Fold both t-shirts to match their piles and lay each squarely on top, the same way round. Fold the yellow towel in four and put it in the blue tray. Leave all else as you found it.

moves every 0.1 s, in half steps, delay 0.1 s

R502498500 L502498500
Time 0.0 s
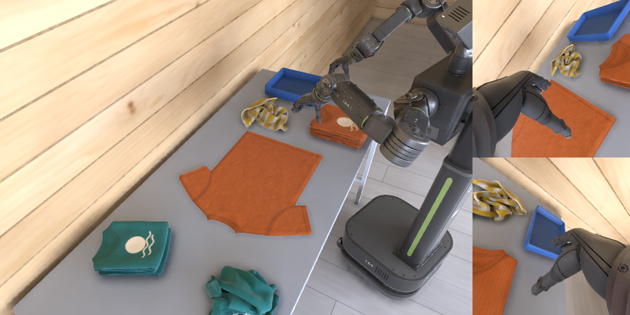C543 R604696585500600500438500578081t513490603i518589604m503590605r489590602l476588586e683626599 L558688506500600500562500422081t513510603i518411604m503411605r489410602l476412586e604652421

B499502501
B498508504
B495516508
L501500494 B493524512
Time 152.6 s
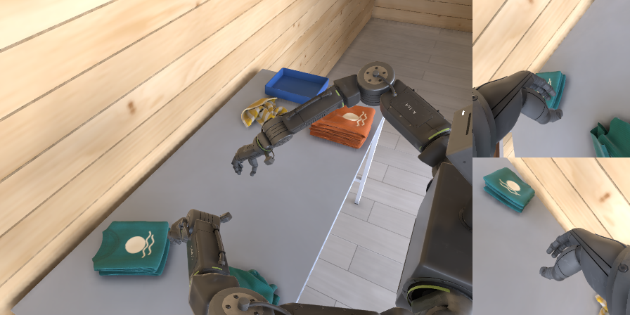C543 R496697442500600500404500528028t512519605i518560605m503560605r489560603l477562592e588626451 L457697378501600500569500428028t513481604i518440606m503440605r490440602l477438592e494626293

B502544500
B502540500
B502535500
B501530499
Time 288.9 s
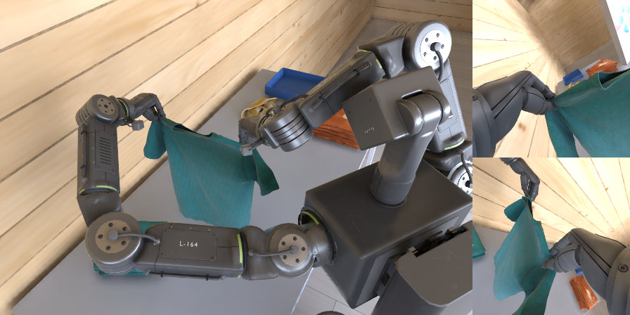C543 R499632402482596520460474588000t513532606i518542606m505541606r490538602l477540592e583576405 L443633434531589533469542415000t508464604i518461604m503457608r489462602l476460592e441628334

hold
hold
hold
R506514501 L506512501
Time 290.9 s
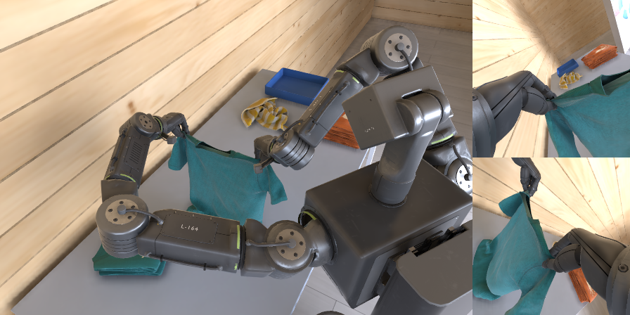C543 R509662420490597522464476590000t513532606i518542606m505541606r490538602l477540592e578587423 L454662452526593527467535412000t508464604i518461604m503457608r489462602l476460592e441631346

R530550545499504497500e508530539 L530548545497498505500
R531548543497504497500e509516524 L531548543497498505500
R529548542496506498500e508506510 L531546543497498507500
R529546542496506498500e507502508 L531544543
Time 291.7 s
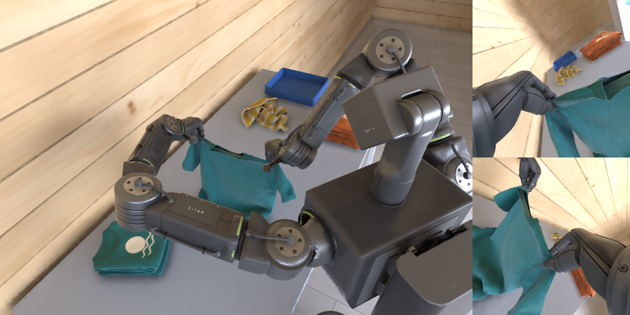C543 R518678434494598519468480593000t513532606i518542606m505541606r490538602l477540592e581592431 L462678467521595524467530410000t508464604i518461604m503457608r489462602l476460592e444632362

R524536533496504498500e508520526 L526536534496500505500
R522534532e507520523 L522534532496500505500
R522532528498504499500e507518523 L521530530
R515522520e506514516 L515520520500498504500
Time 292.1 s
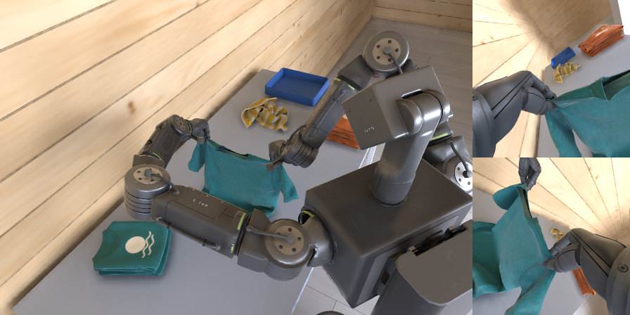C543 R521684440495598517469482593000t513532606i518542606m505541606r490538602l477540592e582595434 L466684472519596521466527410000t508464604i518461604m503457608r489462602l476460592e447633369

Re502508510
R505502503
R504498500500500500500 L503498497500500500500
R503498497 L503498497
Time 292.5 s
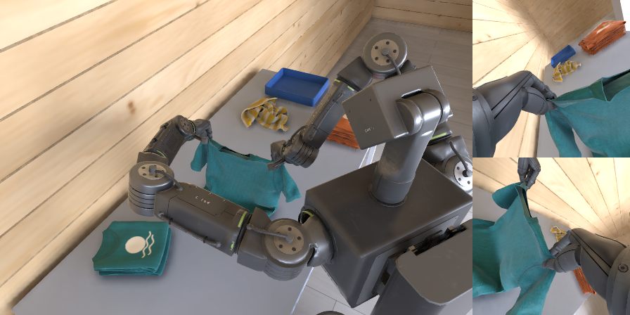C543 R522686442495598517471482594000t513532606i518542606m505541606r490538602l477540592e582597436 L467686474517596522466526410000t508464604i518461604m503457608r489462602l476460592e448634372

hold
hold
hold
hold
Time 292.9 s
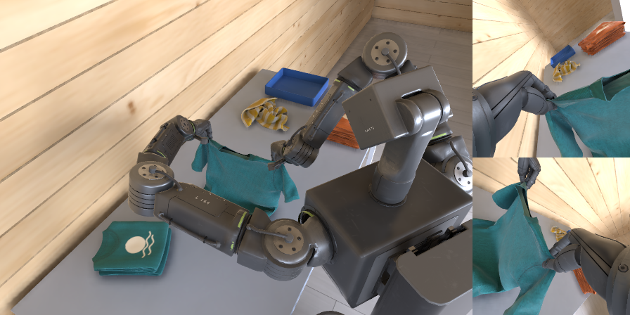C543 R522686442495598517470482594000t513532606i518542606m505541606r490538602l477540592e583597436 L467686474518596521466526410000t508464604i518461604m503457608r489462602l476460592e448634372

hold
hold
hold
hold
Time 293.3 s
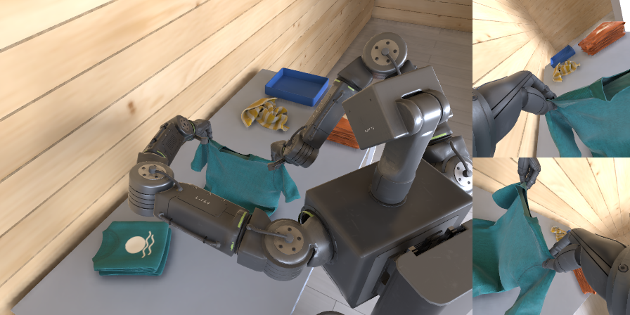C543 R522686442495598517470482594000t513532606i518542606m505541606r490538602l477540592e583597436 L467686474518596521466526410000t508464604i518461604m503457608r489462602l476460592e448634372

hold
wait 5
R508502510 L509500509
R517504521 L517502521
R522506532 L522506532500498500500
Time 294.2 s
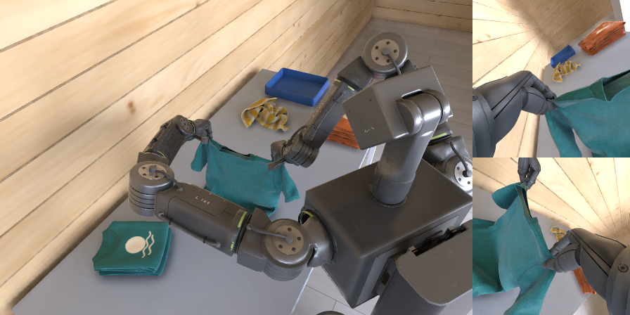C543 R522686443495598517470482594000t513532606i518542606m505541606r490538602l477540592e583597436 L467687475518596521466526410000t508464604i518461604m503457608r489462602l476460592e448634372

R526508539 L528508539
R529508542e537516530 L529508542500496500500
R531510543e544526538 L529508542
R531510543e545526536 L529508542
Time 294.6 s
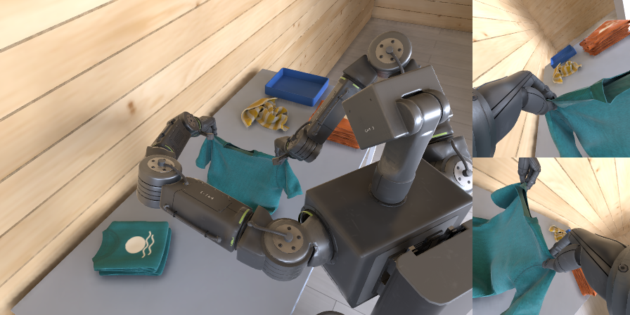C543 R526688449495598517470482594000t513532606i518542606m505541606r490538602l477540592e587598440 L471688481518596521468526409000t508464604i518461604m503457608r489462602l476460592e451635378

R529510542 L529508542501498503500
R526508539 L528508539501496503500
R524506533 L524506533
R518504524 L517502521
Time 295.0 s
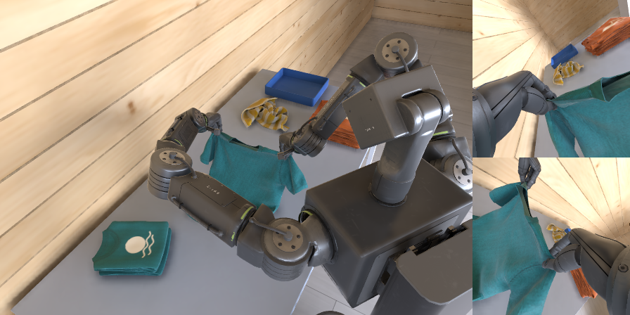C543 R530689456495598517470483594000t513532606i518542606m505541606r490538602l477540592e594601444 L475690488517596521469526409000t508464604i518461604m503457608r489462602l476460592e456636385

L511500510
hold
hold
L501498498
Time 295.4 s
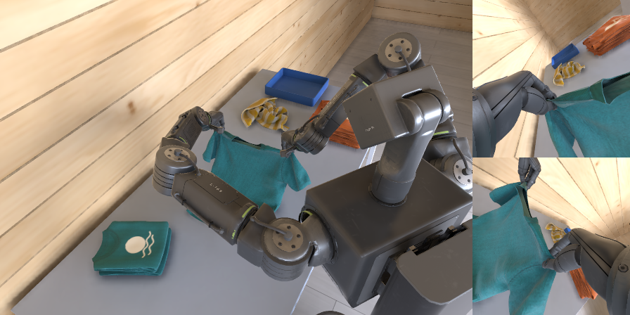C543 R532690458495598517470482594000t513532606i518542606m505541606r490538602l477540592e597602446 L477690491516596522469526408000t508464604i518461604m503457608r489462602l476460592e458637388

hold
hold
R502498496 L502498496
R500498496 B501499500
R499498493 L499498493 B502498500
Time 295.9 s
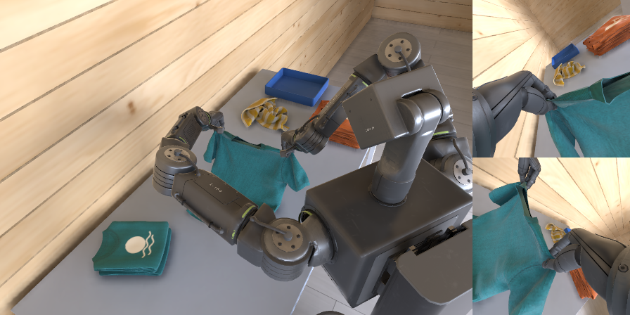C543 R532690458495598517470482594000t513532606i518542606m505541606r490538602l477540592e597602446 L477690491516596522469526408000t508464604i518461604m503457608r489462602l476460592e458637388

R498498490 L498498490 B502497500
R496500489 L495498487 B503496500
R494498484 L494498484 B504494500
R493498481 L493498481 B504493500
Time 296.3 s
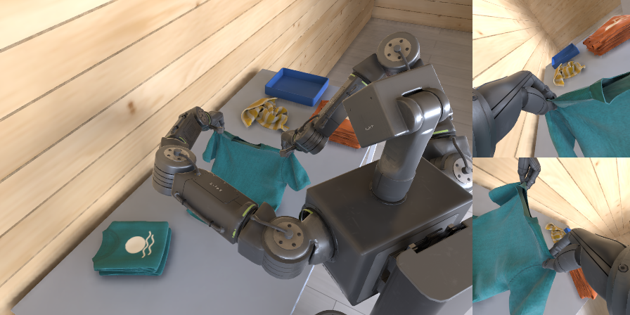C543 R532690458495598517471482594000t513532606i518542606m505541606r490538602l477540592e596602447 L477690491516596522469526408000t508464604i518461604m503457608r489462602l476460592e457637388

R491500481 L491498481 B505492499
R489500475 L489496475 B506492499
R488500474 L488498473 B507491500
R485500471e474498490 L485500471e486494478 B507490500
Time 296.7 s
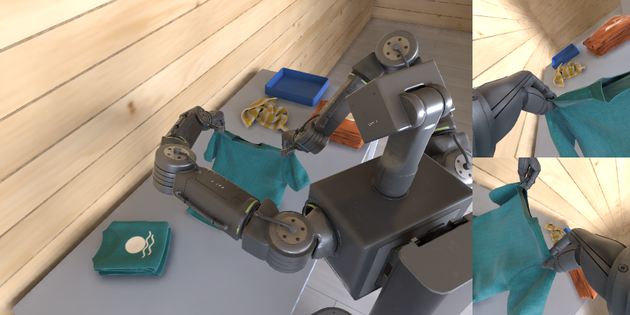C543 R532690459495598517471482594000t513532606i518542606m505541606r490538602l477540592e596602449 L477690491516596522469526408000t508464604i518461604m503457608r489462602l476460592e457636389

R484498468e472498489 L484500468 B507489500
R485498466e472498489 L485498466 B508489499
R484498464e472500489 L484496464 B509488499
R483500466e470502488 L481498465 B509487500
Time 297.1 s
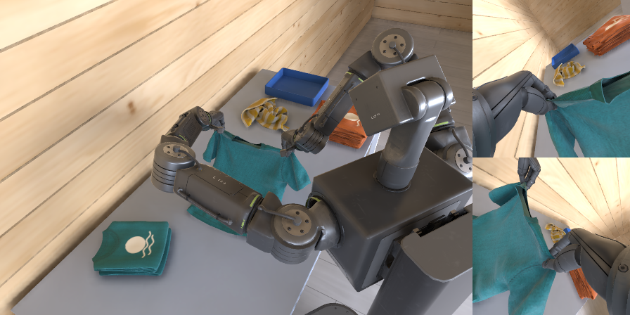C543 R532690459495598517471482594000t513532606i518542606m505541606r490538602l477540592e594602452 L477690491516596522469526409000t508464604i518461604m503457608r489462602l476460592e457635389

R481500465 L479500464 B509486500
R480498462 L481498460 B509486499
R481498460 L481496460 B510486499
R480498458 L482496459 B510486500
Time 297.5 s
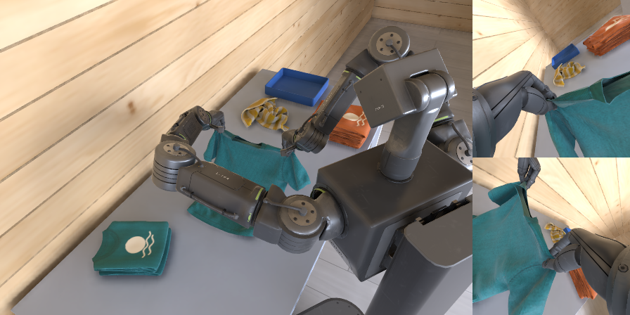C543 R533690459495598517471482594000t513532606i518542606m505541606r490538602l477540592e593602456 L477690492516596522469526409000t508464604i518461604m503457608r489462602l476460592e458635390

R479500460 L479498460 B510486500
R479500460499498502500 L477498459 B510486499
R479498460 L480498458 B510486499
R479498460 L479498460 B509486500
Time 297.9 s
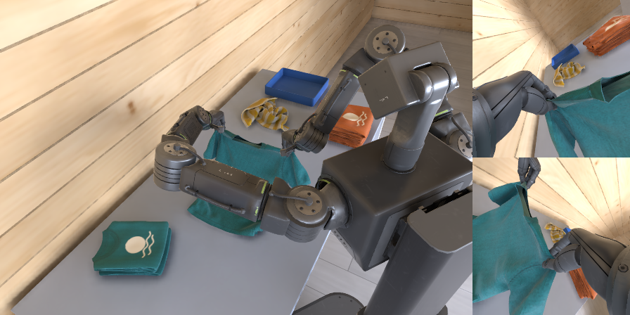C543 R532690459495598517471482594000t513532606i518542606m505541606r490538602l477540592e591603460 L477690492516596522469526409000t508464604i518461604m503457608r489462602l476460592e458635390

R481498460e466502478 L481498460 B509486500
R481498460 L481498460 B509487500
R483498461 L481498460 B509487499
R482498463 L480500462e491500467 B509487499
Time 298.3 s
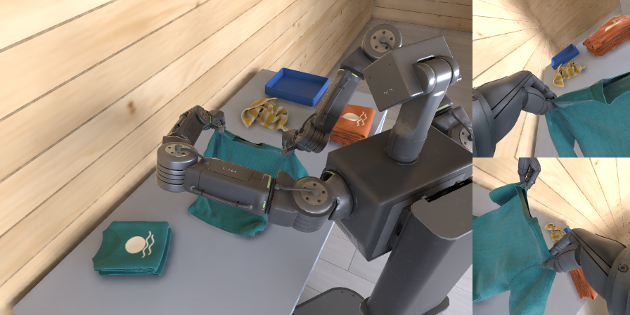C543 R533690459495598517471482594000t513532606i518542606m505541606r490538602l477540592e590603463 L477690492516596522469526409000t508464604i518461604m503457608r489462602l476460592e460635390

R483500466 L483498466 B509488500
R484500468 L484498468 B508489500
R484500468 L485498469 B507490500
R485498469 L485498469 B507490499
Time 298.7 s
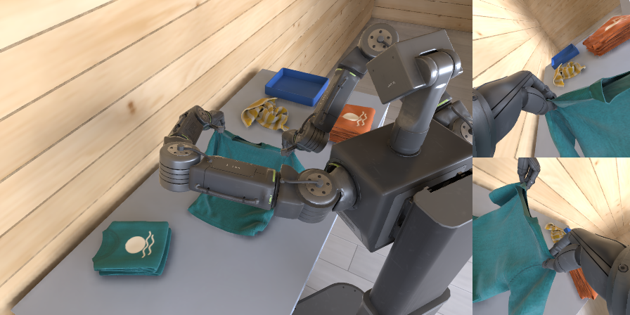C543 R532690459495598517471482594000t513532606i518542606m505541606r490538602l477540592e589604466 L477690492516596522469526409000t508464604i518461604m503457608r489462602l476460592e461635390

R489498471 L486496472500498500500 B506491499
R491498476 L489498475 B506492500
R492498479 L492498479 B505493500
R491498481 L491498481 B504494500
